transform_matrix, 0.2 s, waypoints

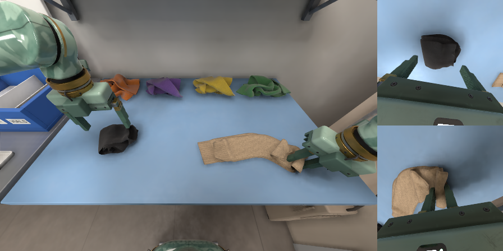R 395 -316 817, 16 19 -97, -60 -76 -25, 22. L 475 236 890, 0 -1 -100, 8 -100 1, 105. Base. Head 0 50. Camera 241 0 1166, 64 0 -77, 0 -100 0
right matrix: 0.782 -0.602 0.161 0.395 -0.623 -0.760 0.186 -0.316 0.010 -0.245 -0.969 0.817; gripper: 0.022
left matrix: 0.997 0.076 0.000 0.475 0.076 -0.997 -0.009 0.236 0.000 0.009 -1.000 0.890; gripper: 0.105
base: 0.000 0.000 0.000
head: -0.001 0.873

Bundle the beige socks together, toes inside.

right matrix: 0.781 -0.592 0.197 0.397 -0.624 -0.746 0.232 -0.314 0.010 -0.304 -0.953 0.816; gripper: 0.016
